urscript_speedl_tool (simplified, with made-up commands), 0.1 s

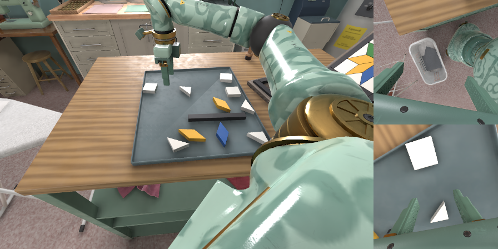R -65 309 513, 1 100 0, 14 0 99, 62. L -274 150 51, 0 100 1, 91 1 -43, 110. Base. Head -50 48. Camera 1310, 0 74 67, 100 0 0

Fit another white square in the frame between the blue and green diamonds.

right: speedl(in_tool([0.175, -0.013, 0.028, -0.02, 0.06, -0.07]), a=5)
right: rq_move(112)
left: speedl(in_tool([0.000, 0.000, 0.000, 0.00, 0.00, 0.00]), a=5)
left: rq_move(0)
set_base([0.000, 0.000, 0.00])
set_head([0.00, 0.00])
